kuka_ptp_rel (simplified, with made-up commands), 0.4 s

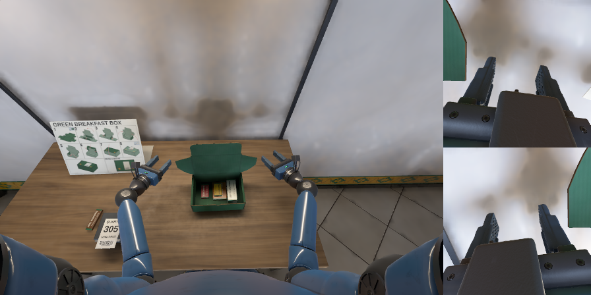R joints 20 -2 94 70 -49 105, 596 -230 181, 86 45 -23, -46 89 1, 59. L joints 26 -5 97 71 -50 105, 573 274 181, 90 -37 -23, 37 93 -1, 59. Torso joints 761. Base. Camera 106 0 880, 62 0 -79, 0 -100 0

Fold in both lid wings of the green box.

R: PTP_REL {A1 -1.82, A2 -0.42, A3 0.35, A4 -0.52, A5 1.72, A6 1.10}
L: PTP_REL {A1 -1.58, A2 -0.43, A3 0.36, A4 -0.30, A5 1.05, A6 0.44}
